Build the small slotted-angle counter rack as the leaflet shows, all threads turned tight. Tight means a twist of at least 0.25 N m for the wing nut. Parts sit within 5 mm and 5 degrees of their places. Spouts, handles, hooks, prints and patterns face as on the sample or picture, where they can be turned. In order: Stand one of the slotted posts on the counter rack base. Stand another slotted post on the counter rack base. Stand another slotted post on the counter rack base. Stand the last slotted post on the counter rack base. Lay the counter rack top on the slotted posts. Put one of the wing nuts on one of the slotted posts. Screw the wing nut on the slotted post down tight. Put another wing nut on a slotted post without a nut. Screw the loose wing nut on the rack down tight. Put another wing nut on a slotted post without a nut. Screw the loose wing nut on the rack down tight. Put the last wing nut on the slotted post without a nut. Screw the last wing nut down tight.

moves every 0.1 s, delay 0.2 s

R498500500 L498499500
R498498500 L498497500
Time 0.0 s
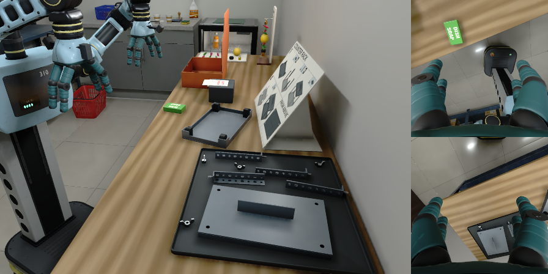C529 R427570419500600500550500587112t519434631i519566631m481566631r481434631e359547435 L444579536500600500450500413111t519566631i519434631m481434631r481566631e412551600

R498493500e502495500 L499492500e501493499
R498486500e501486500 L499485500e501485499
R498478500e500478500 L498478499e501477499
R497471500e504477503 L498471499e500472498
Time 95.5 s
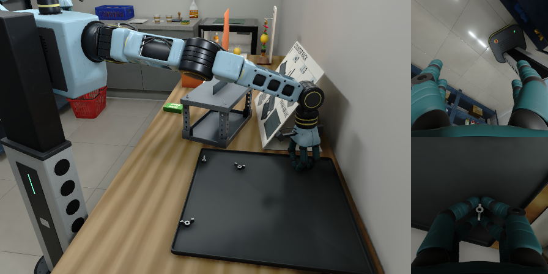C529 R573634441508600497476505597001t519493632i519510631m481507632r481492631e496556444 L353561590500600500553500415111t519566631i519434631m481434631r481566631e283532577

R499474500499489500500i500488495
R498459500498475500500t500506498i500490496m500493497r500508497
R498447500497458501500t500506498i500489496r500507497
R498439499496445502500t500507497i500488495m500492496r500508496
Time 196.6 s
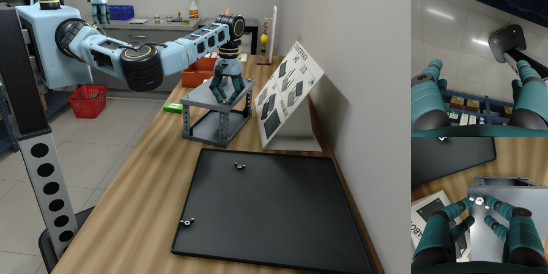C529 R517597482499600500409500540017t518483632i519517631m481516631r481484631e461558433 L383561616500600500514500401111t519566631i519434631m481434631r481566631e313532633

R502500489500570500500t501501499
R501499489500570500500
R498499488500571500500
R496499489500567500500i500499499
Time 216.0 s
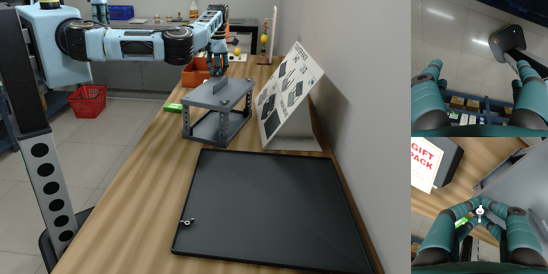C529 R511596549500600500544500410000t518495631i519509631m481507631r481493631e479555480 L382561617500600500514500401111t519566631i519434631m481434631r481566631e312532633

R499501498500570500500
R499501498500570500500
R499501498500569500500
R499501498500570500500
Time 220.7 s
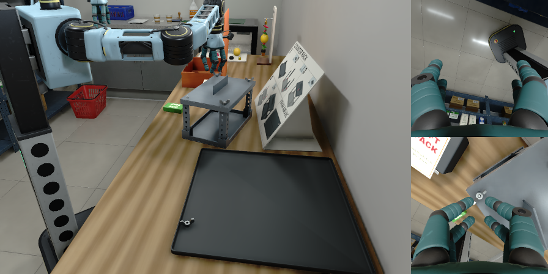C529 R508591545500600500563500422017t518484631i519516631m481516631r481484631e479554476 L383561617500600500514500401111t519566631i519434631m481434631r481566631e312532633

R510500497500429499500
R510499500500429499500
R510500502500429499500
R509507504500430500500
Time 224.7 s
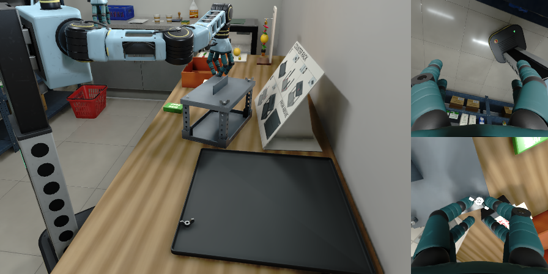C529 R514596552500600500428499570016t519484631i519516631m481516631r481484631e479556485 L383561617500600500514500401111t519566631i519434631m481434631r481566631e312532633

R501499489500563500500
R500499492500545500500
R499499495500524500500
R499500498t500500499i500499499
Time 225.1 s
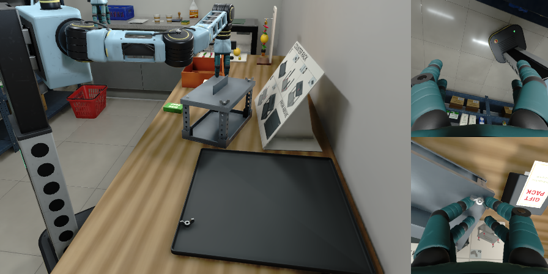C529 R516596548500600500505500600015t519485631i519516631m481516631r481484631e479557483 L383561617500600500514500401111t519566631i519434631m481434631r481566631e312532633

hold
hold
hold
R499497503500477500500
R499494507500454500500
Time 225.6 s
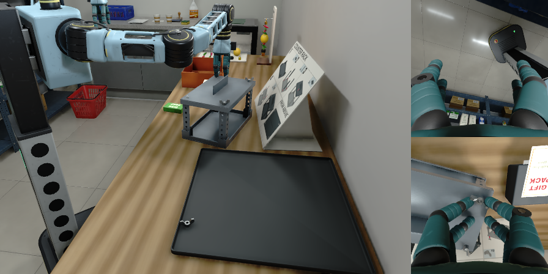C529 R516596547500600500518500598016t519484631i519516631m481516631r481484631e479557482 L383561617500600500514500401111t519566631i519434631m481434631r481566631e312532633

R498492509500436500500i500499500
R496490510500431500500t500500501i500500501
R494490508500430500500
R491490507500430499500
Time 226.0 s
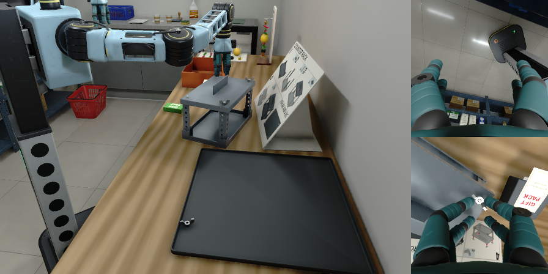C529 R516595549500600500477500597015t519484630i519515630m481516631r481484631e479556484 L383561617500600500514500401111t519566631i519434631m481434631r481566631e312532633

R490492505500430499500
R489494504500429500500
R488497501500429500500
R488498499500429500500
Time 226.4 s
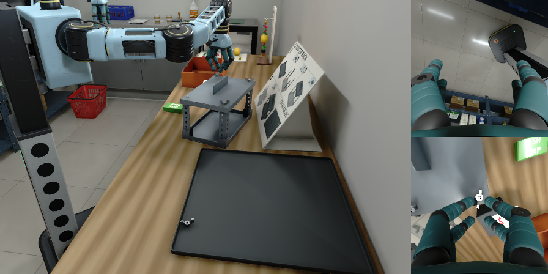C529 R513592552500600500413500549015t519484631i519516631m481516631r481484631e479554486 L383561617500600500514500401111t519566631i519434631m481434631r481566631e312532633

R488499496500430500500
R489499495500430500500
R490500493500430500500
R492500491500430500500
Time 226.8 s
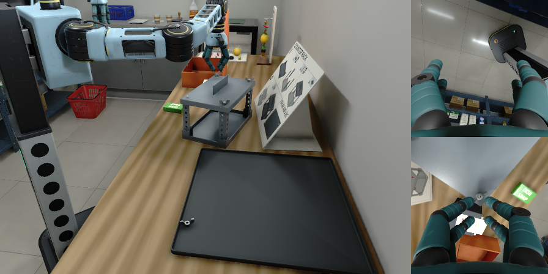C529 R510591553500600500405500469015t519484631i519516631m481516631r481484631e479554484 L383561617500600500514500401111t519566631i519434631m481434631r481566631e312532633

R494501489500429500500
R496502488500429500500
R498507488500429500500
R499512489500437500500
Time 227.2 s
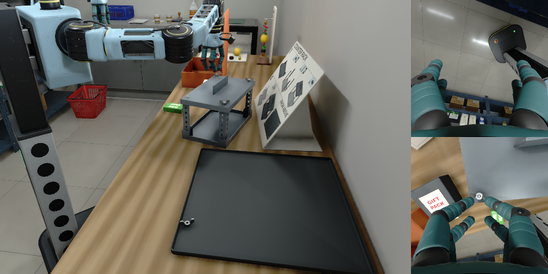C529 R507591550500600500459500409015t519484631i519516631m481516631r481484631e479554481 L382561617500600500514500401111t519566631i519434631m481434631r481566631e312532633

R499513496500476500500
R499511503500520500500
R499506508500553500500
R500503510500566500500
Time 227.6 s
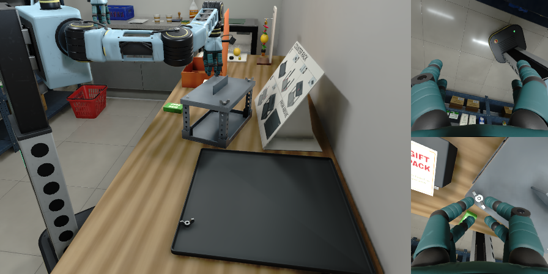C529 R507595547500600500526500403015t519484631i519516631m481516631r481484631e479555477 L383561617500600500514500401111t519566631i519434631m481434631r481566631e312532633

R502500510500570500500
R505499509500571500500
R507499507501571500500i500500499
R508500505501571500500t500500499
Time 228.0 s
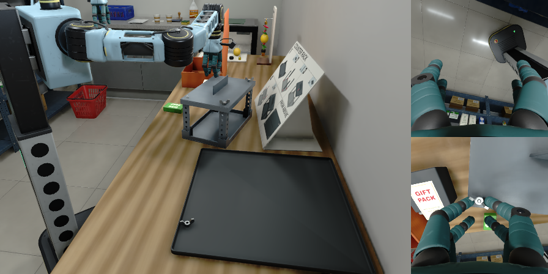C529 R507596550500600500470500405016t518484631i519516632m481516631r481484631e479556480 L383561617500600500514500401111t519566631i519434631m481434631r481566631e312532633

R509500503500571500500
R510499501500571500500
R511499499500571500500
R510499497500571500500
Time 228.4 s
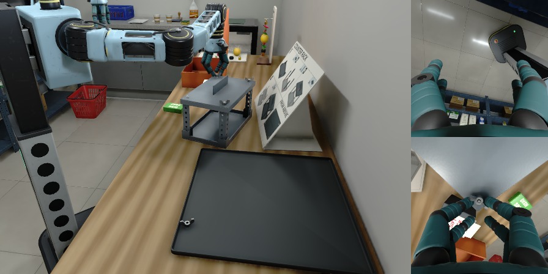C529 R509596553500600501409500459016t518484631i519516631m481516631r481484631e479557484 L383561617500600500514500401111t519566631i519434631m481434631r481566631e312532633

R509499494500570500500
R508499492500570500500
R507499490500571500500t501500500
R505499489500571500500
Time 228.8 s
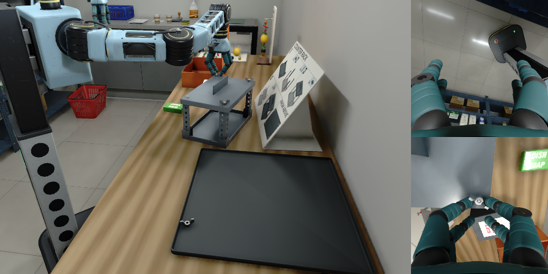C529 R513596552500600500413500549016t518484631i519516631m481516631r481484631e479557486 L383561617500600500514500401111t519566631i519434631m481434631r481566631e312532633

R503499488500571500500e501499494
R501500488500567500500i500499500
R499499491500548500500t500500501
hold
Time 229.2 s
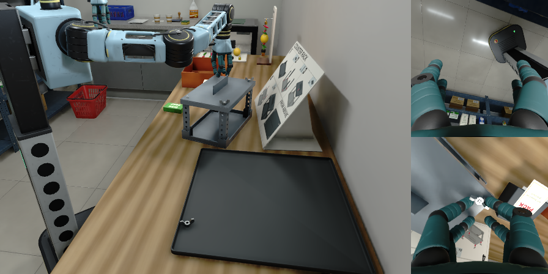C529 R516596549500600500477500597017t519484631i519517631m481516631r481484631e479558484 L383561617500600500514500401111t519566631i519434631m481434631r481566631e312532633

hold
R499500499500502500500i500498500
hold
Ri500498500
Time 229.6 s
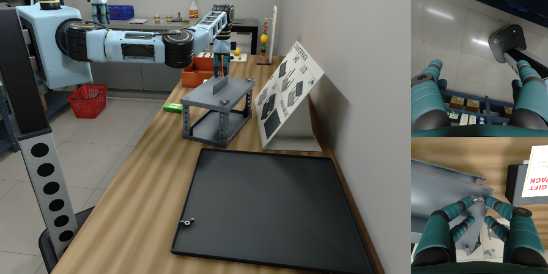C529 R516596547500600500519500598017t519484632i519517631m481516631r481484631e479558482 L383561617500600500514500401111t519566631i519434631m481434631r481566631e312532633

hold
R500498501500487500500t500501499
R500496505500465500500i500498499
R498494508500445500500
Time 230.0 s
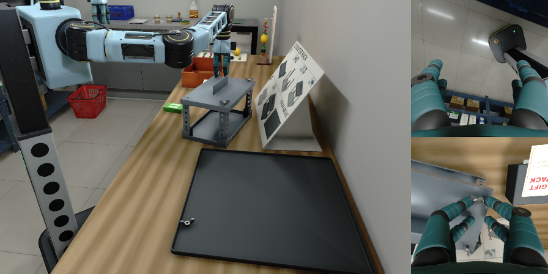C529 R516596547500600500519500598017t519484632i519517632m481516631r481484631e479558482 L383561617500600500514500401111t519566631i519434631m481434631r481566631e312532633

R496491510500435500500
R495490509500431500500t500499500i500501500
R493489508500430500500
R491491506500429500500
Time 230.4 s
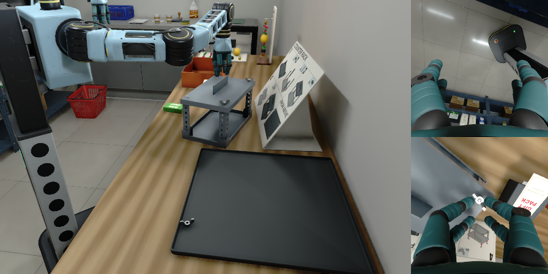C529 R516595550500600500468500595014t519485631i519515631m481516631r481484631e479556484 L383561617500600500514500401111t519566631i519434631m481434631r481566631e312532633

R489492505501430500500
R488495503501430500500
R488498500500430500500
R489499498500429499500
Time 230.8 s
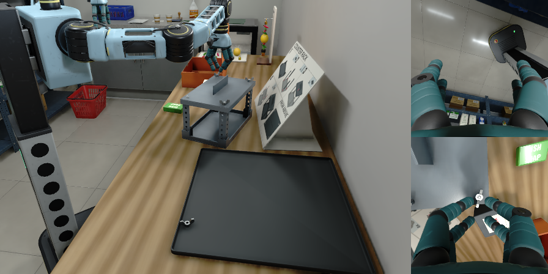C529 R513592553500600500409500541016t519484631i519516631m481516631r481484631e479554486 L383561617500600500514500401111t519566631i519434631m481434631r481566631e312532633

R489500495500429499500
R490499494500429500500
R490500492500430500500
R492500490500430500500
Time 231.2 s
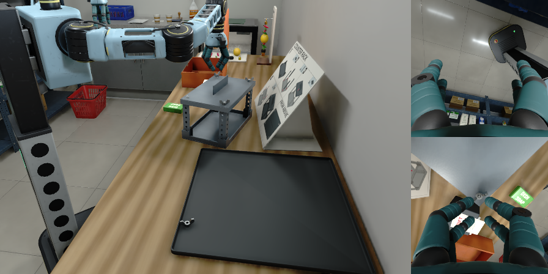C529 R509591553500600500408500460016t519484631i519516631m481516631r481484631e479554484 L383561617500600500514500401111t519566631i519434631m481434631r481566631e312532633

R494501489500430500500
R497505488500430500500
R499510488500429500500
R500513491500454500500
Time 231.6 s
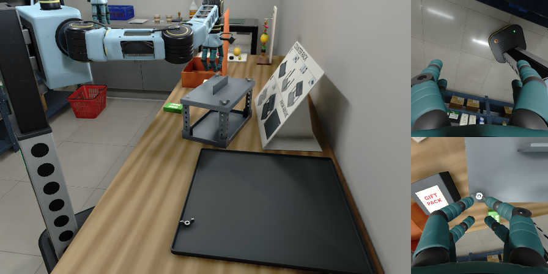C529 R507591550500600500467500406016t519484631i519516631m481516631r481484631e479554480 L382561617500600500514500401111t519566631i519434631m481434631r481566631e312532633

R499512499500498500500
R499509505500539500500
R500505509500561501500
R502501510500569500500
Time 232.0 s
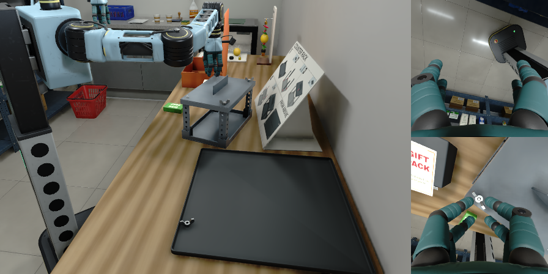C529 R507595547500600500525500403016t519484631i519516631m481516631r481484631e479556477 L383561617500600500514500401111t519566631i519434631m481434631r481566631e312532633

R503499510500570500500
R506499508500571500500
R507500507500570500500
R509500504500570500500t500501500i500499500
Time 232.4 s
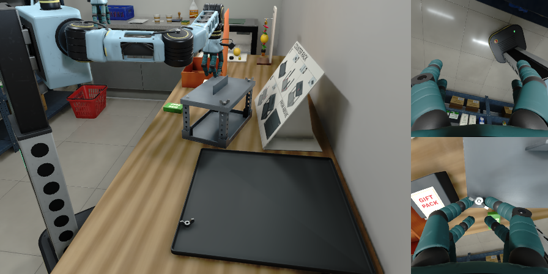C529 R507596550500600500459500409017t519484631i519516631m481516631r481484631e479556481 L382561617500600500514500401111t519566631i519434631m481434631r481566631e312532633

R510499502500570500500
R511499500500571500500
R510499498500571500500
R510500495500571500500
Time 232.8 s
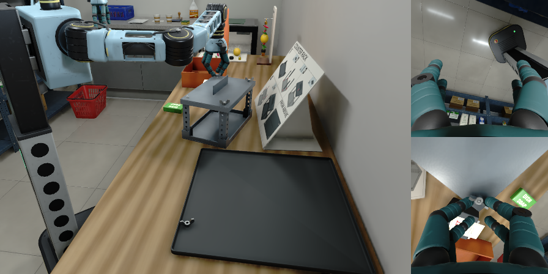C529 R510596553499600500402500478017t519484631i519516631m481516631r481484631e479557484 L382561617500600500514500401111t519566631i519434631m481434631r481566631e312532633

R509500493500571499500t500501500
R507500491500570499500
R506499490500570500500
R504499489500570500500
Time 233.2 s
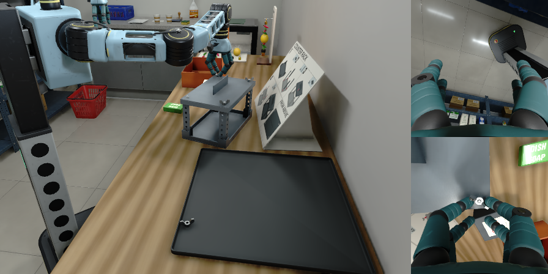C529 R514596552500600500418500558016t518484631i519517631m481516631r481484631e479557486 L383561617500600500514500401111t519566631i519434631m481434631r481566631e312532633

R502500488500571500500
R500500490500558500500i500498500
R499499493500536500500
hold
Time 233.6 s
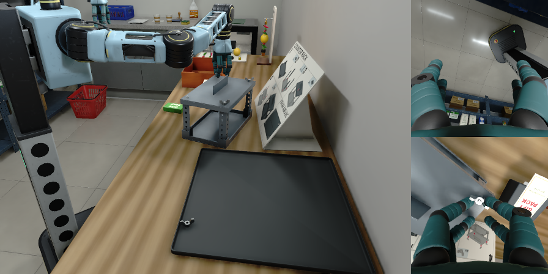C529 R516596549500600500487500599016t518484631i519517631m481516631r481484631e479558484 L383561617500600500514500401111t519566631i519434631m481434631r481566631e312532633

Rt501500500
Ri500498499
hold
hold
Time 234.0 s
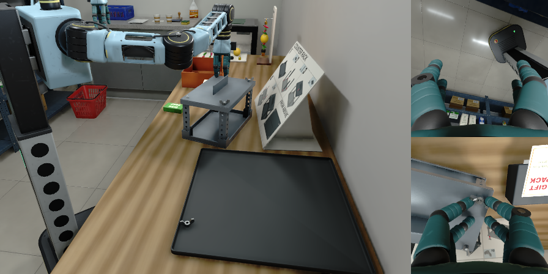C529 R516596547500600500519500598016t518484631i519516632m481516631r481484631e479559482 L383561617500600500514500401111t519566631i519434631m481434631r481566631e312532633

R499497503500477500500
R499495506500454500500
R497492509500437500500t499500500
R496490510500432500500i500501500
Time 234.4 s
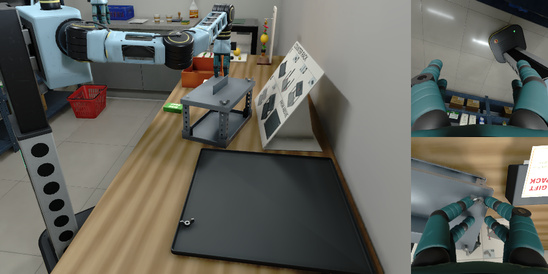C529 R516596548500600500513500599016t519484631i519516631m481516631r481484631e479559483 L383561617500600500514500401111t519566631i519434631m481434631r481566631e312532633

R494489509500430500500i500501500
R492489508500429500500
R490491505501429500500
R489494503501430500500
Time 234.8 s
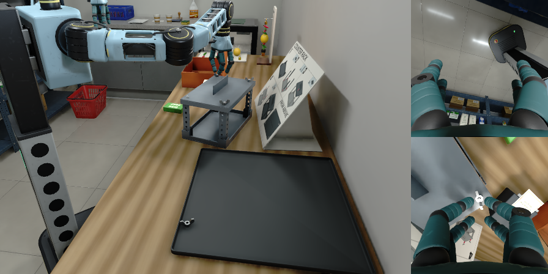C529 R515594551500600500450500587015t518484631i519515631m481516631r481484631e479556486 L383561617500600500514500401111t519566631i519434631m481434631r481566631e312532633

R488497501500430500500
R488498499500430499500
R488499497500429500500
R489500495500429500500
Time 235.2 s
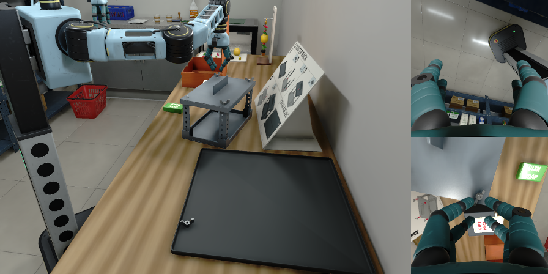C529 R512591553500600500401500511016t518484631i519516631m481516631r481484631e479555486 L382561617500600500514500401111t519566631i519434631m481434631r481566631e312532633

R490500493500430500500
R492500491500430500500
R494500489500430500500
R495502488500429500500
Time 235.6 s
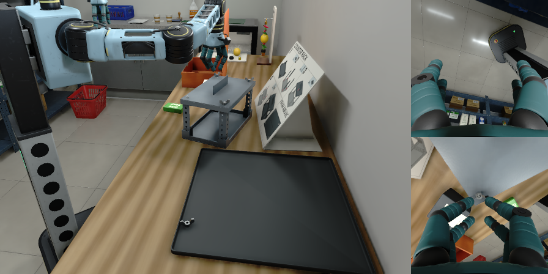C529 R508591552500600500419500442016t518484631i519516631m481516631r481484631e479555483 L383561617500600500514500401111t519566631i519434631m481434631r481566631e312532633

R498508488500429500500
R499513489500437500500
R500514495500476500500
R499511502500520500500
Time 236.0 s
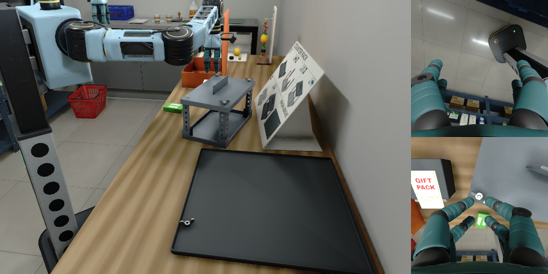C529 R507592548500600500498500400016t518484631i519516631m481516631r481484631e479555479 L382561617500600500514500401111t519566631i519434631m481434631r481566631e312532633

R499506508500553500500
R500502510500566500500e500499511
R502500510500570500500
R505500509500571500500
